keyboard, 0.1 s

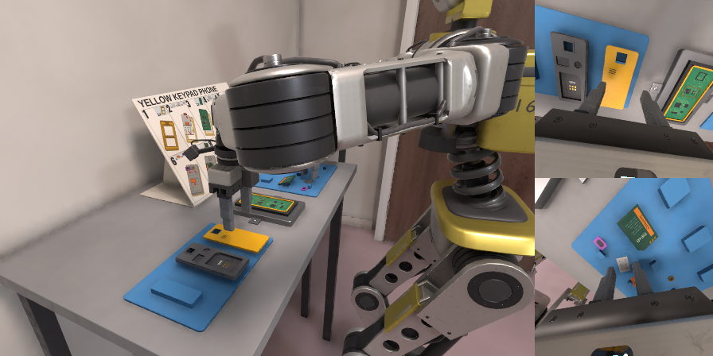R 116 332 818, 0 100 0, -61 0 79, 30. L -67 311 536, 0 100 1, 43 -1 90, 61. Base. Camera 362, -1 39 92, 100 2 0

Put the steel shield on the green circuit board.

L> a9 s20 z5
